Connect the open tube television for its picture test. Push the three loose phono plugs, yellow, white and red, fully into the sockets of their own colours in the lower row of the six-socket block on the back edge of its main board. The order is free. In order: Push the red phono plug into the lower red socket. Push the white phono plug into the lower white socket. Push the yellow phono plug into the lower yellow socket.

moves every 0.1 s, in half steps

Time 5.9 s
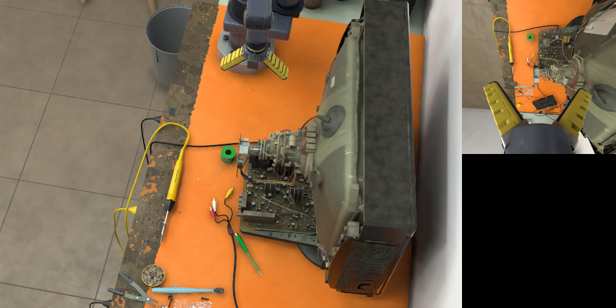C559 R516831500500600500599500484088e516775547

R500500500500500500460
R477516494500508500460
R444544485500520502460
R429558479501534502460
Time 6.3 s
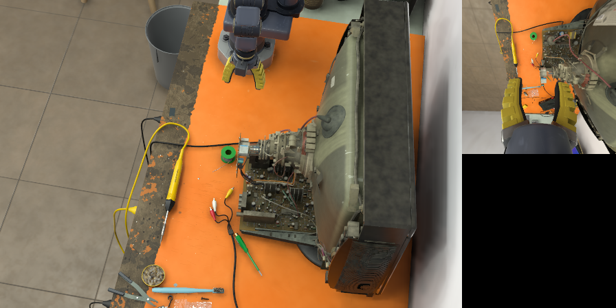C559 R509837497499600500597501474045e513777545

R433556480503546503468
R441552480501554504500
R447552479501556504500
R452554478503556505500
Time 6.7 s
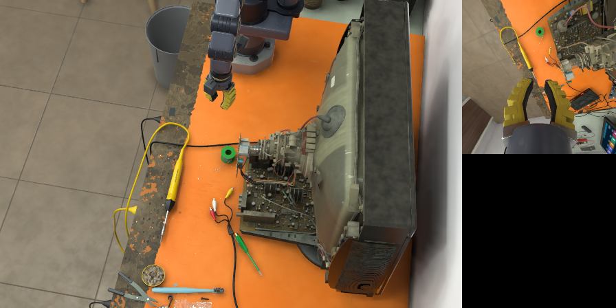C559 R497849493497600503579504439020e506783537

R455552475501556504500
R459552474501556504500
R463554473501556502500
R467552474501556504500
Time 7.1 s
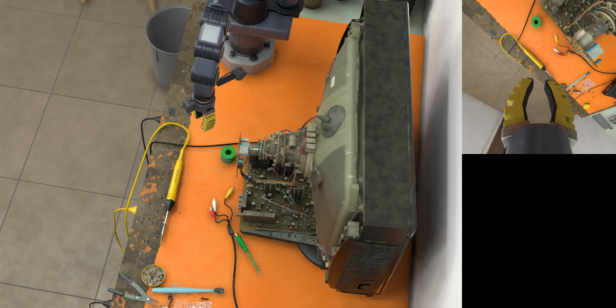C559 R488860487496600506547507412020e501792528

R470554472501556504500
R474554471501556504500
R476554472501556504500
R480554473501556504500
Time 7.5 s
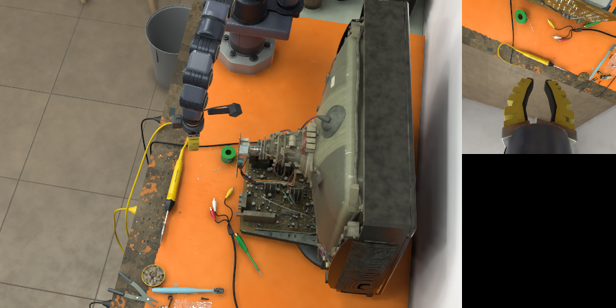C559 R483872481496600509507509401020e496801519

R482554471501556504500
R486556472501556502500
R490556473501556502500
R494554474501556504500
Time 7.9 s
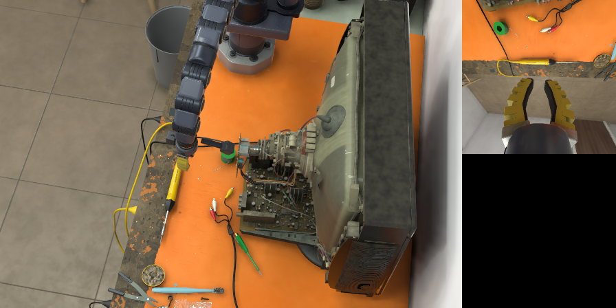C559 R480884474498599511466510407020e492813512

R496554474503556505500
R500556475503556505500
R504554476501556504500
R507556479501556504500
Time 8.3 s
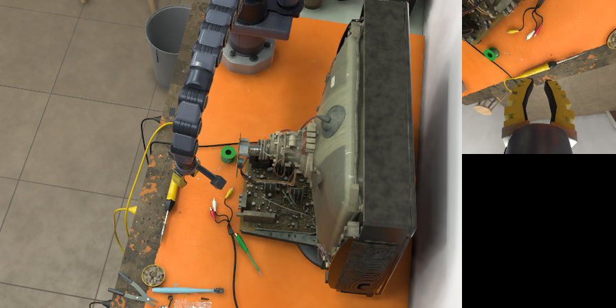C559 R480896469500599514430510429020e490825505

R509554478501556504500
R515560479501556504500
R523570479501554504500
R536582480499540504500
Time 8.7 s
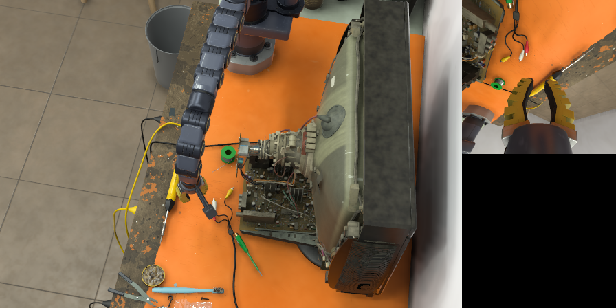C559 R484910464503599515408508462020e491838500

R548590480500518502500
R550582489
R542558496
R527534498
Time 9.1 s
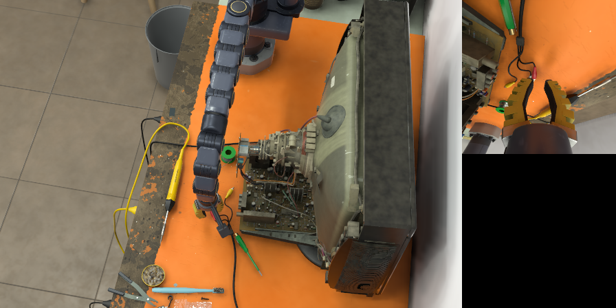C559 R494925462503599515406508466020e497851496

R515516499
R506508499
hold
R502500500
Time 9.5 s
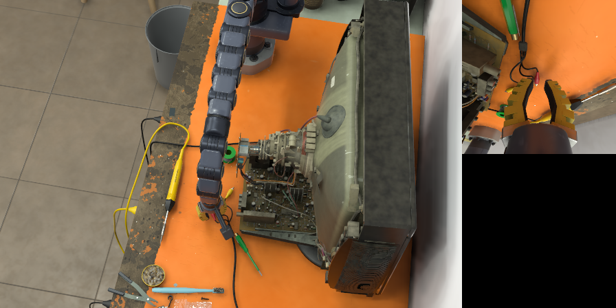C559 R495927462503599514406508466020e499853496

hold
hold
R498502500500502500494
R497506495497500503500
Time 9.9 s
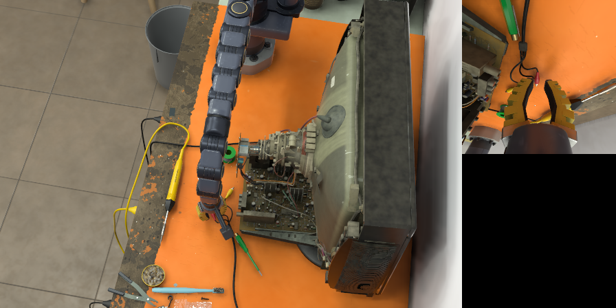C559 R495927462503599514406508466017e499853496

R495510488494498507500
R496514491495498505500
R499518496
R506518501
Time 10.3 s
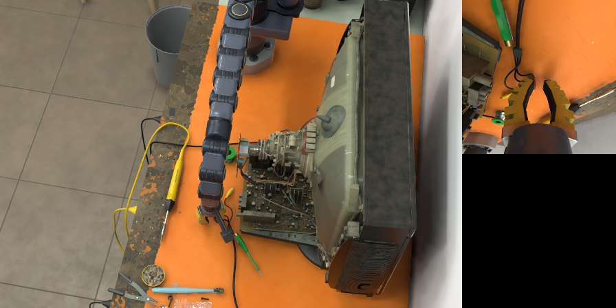C559 R495930460500599511406504465016e499855496

R511514505
R511512507
R508512508502500500500
R505508512
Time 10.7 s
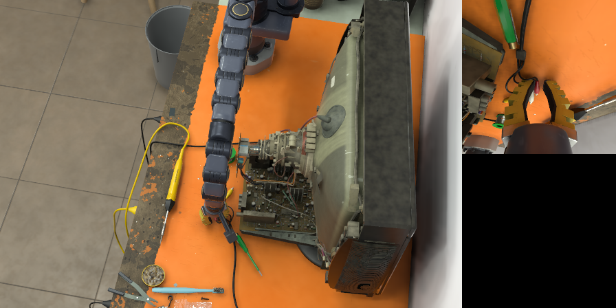C559 R497932462500599512406504465016e501856496

R502504511502500500500
R499504506502500500500
R500506502
R500506502
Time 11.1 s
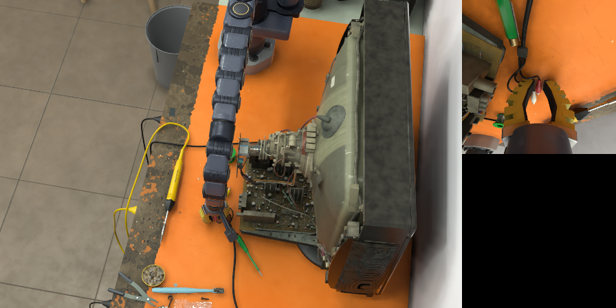C559 R497933463500599513406504465016e501855496

hold
hold
R500504502500500500483
hold
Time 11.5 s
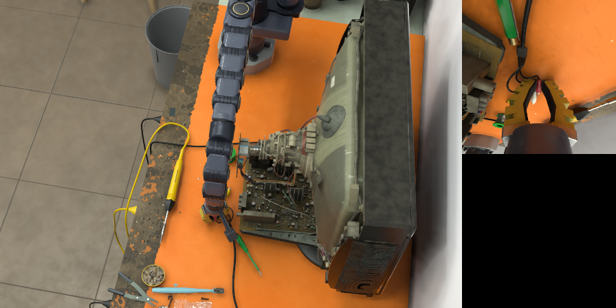C559 R497933463500599512406504465007e501855496

hold
hold
hold
hold
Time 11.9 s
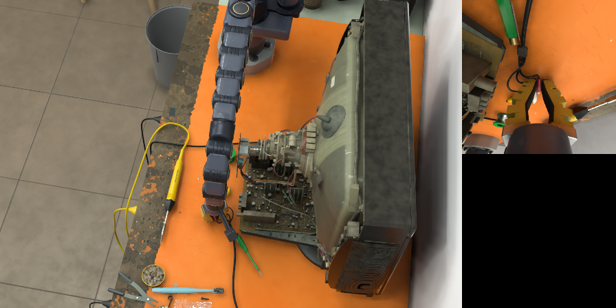C559 R497932463500599513406504465004e501855496

hold
R500502502
R500498502
R500492502
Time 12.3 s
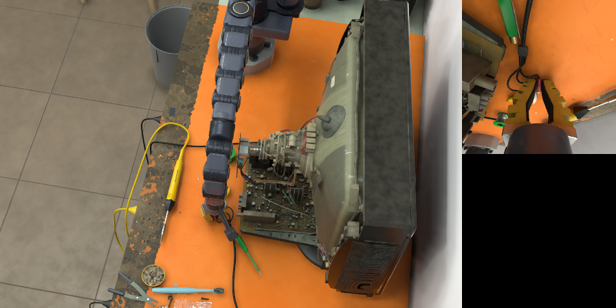C559 R497932463500599513406504465003e501855496

R500486500499502498500
R500484500492506482500
R499484504485512466500
R496488507481518457500
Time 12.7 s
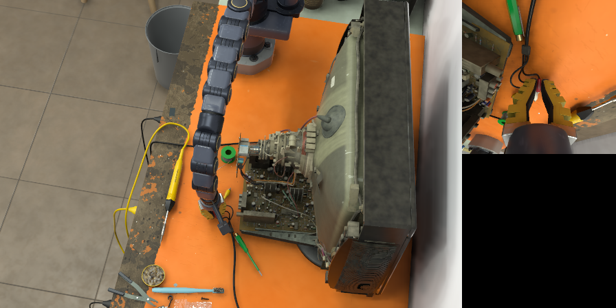C559 R497929464517598505406518470003e496850498

R499492506478524456500
R501492504477528460500
R501492506478532462500
R502496509482536463500
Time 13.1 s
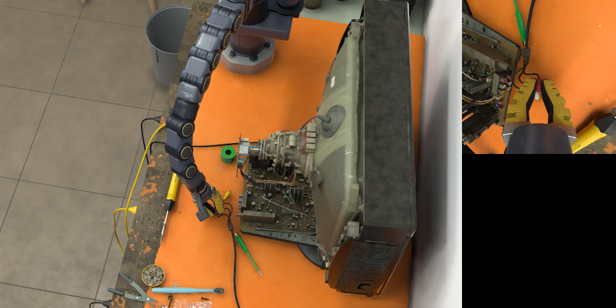C559 R497927465544588483411542486003e483848505

R502498509484538465500
R503496507483540469500
R504496509485542470500
R504498507488544473500
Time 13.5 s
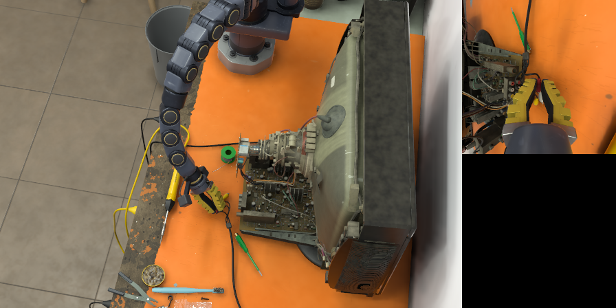C559 R497927467554573458422562506003e476850513

R506500510490546473500
R504498509492548473500
R504500509493548476500
R504498507495548478500e498518543
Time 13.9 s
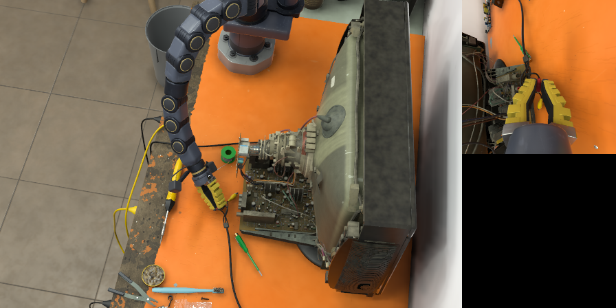C559 R498926469548559435441576527003e474854524

R506500508497548477500e499516541
R506500508499550477500e502516535
R509500506501550480500
R507500506505550481500
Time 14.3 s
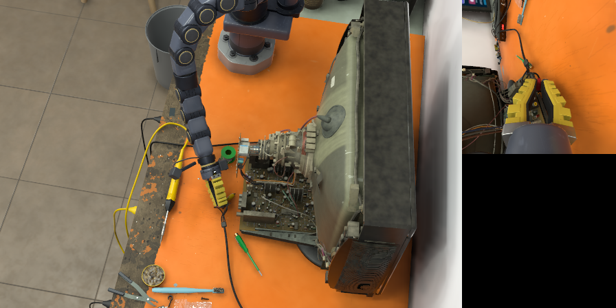C559 R500926470530553421468584544003e474857532

R505500505507550481500
R503500505510552484500
R505504503513550487500
R508506500513540489500e539488474
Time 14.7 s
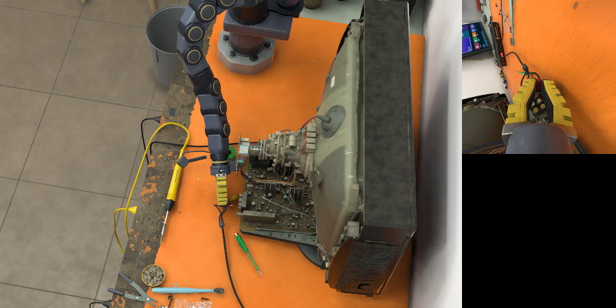C559 R501927471507557418496582557003e479857532

R510508500512530493500e539486466
R506506499507518496500e529488472
R504504499504508499500e517492481
Re509496488
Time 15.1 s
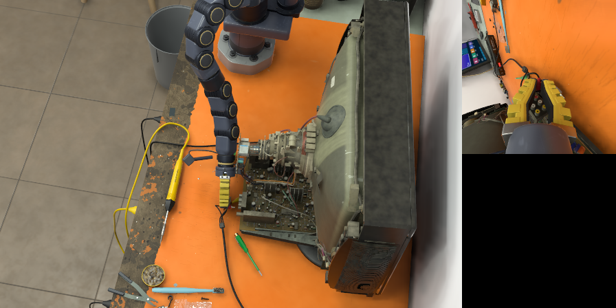C559 R503928471499561421504579561003e485854527

R502502500500502500500
hold
hold
hold
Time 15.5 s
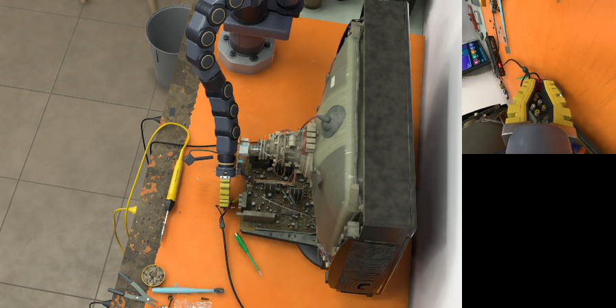C559 R503928471499561421505579561002e486854526

R500500500
hold
hold
hold
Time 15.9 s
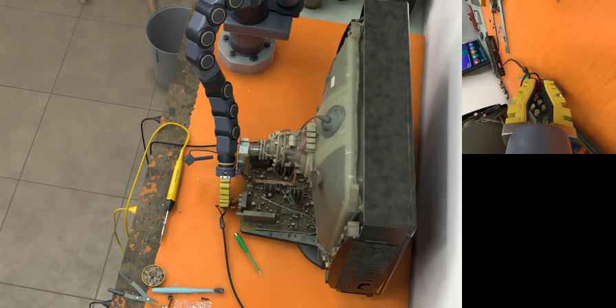C559 R503928471499561421505579561002e486854526

hold
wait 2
R492500500501504502500
R484500500501508504500
R480500499501510506500
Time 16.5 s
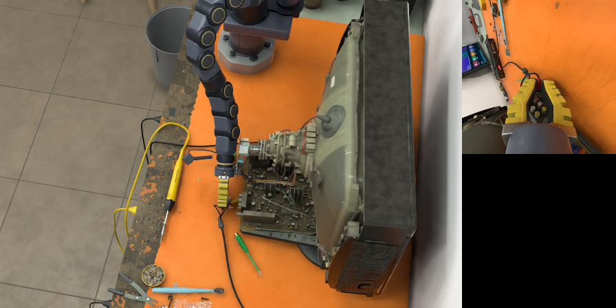C559 R501928471496562421505579561003e486854526

R477500501500508508500
R477500501501506506500
R477500501499504504500e495498495
R485500501500504502500e497498495
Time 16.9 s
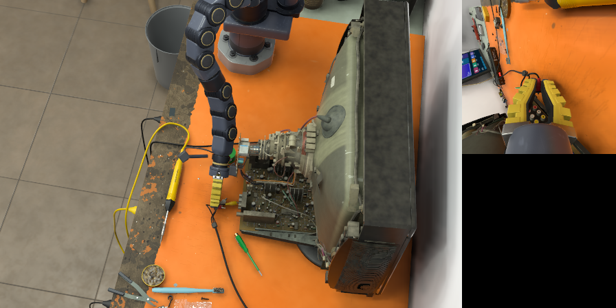C559 R496928471489561422505579561003e485854525

R494500501
hold
hold
hold
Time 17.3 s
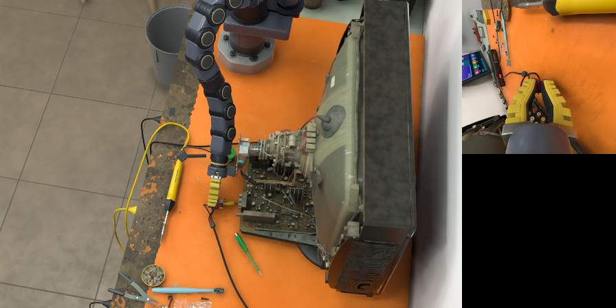C559 R495928471488561422505579561003e485854525

R497498497502486517500
R495496497506472534500e499496496
R495496497508464545500e498496500
R493496494508460551500e498498501
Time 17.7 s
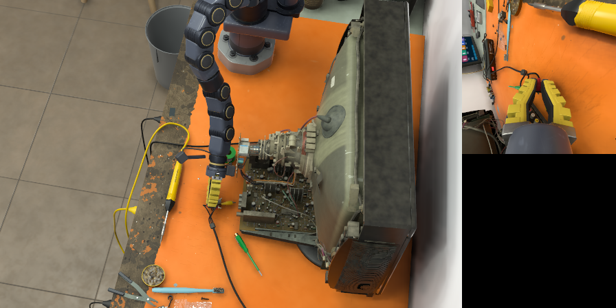C559 R494927470488562422478575563003e485853525

R491496494508456553500e496496499
R489494495508456553500e494494499
R488496497509460549500e494494499
R488496499506466543500e494496501
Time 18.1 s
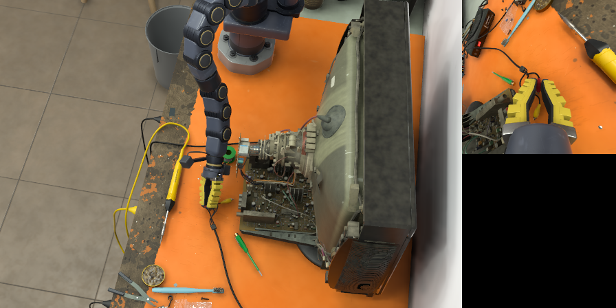C559 R492926469489562422434554552003e484852524

R492498500504478528500e494498501
R496498499503490515500e498498500
R498498500501496506500e500498498
R498500500500498502500
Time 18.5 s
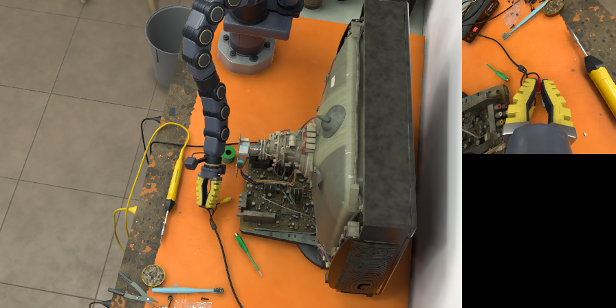C559 R491926469488561422422543546003e483851524

hold
R500500500
hold
hold
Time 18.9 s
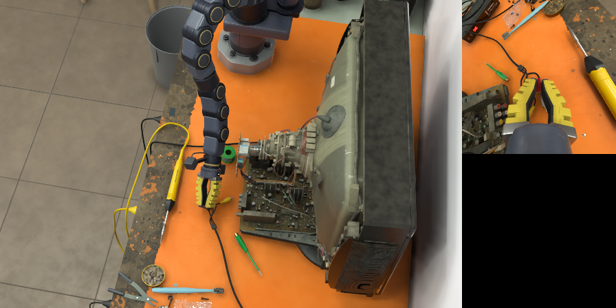C559 R491926469489561422422543545003e483851524

hold
hold
R497486503500506492500
R493474504499514479500
R495474505496522466500e478484526
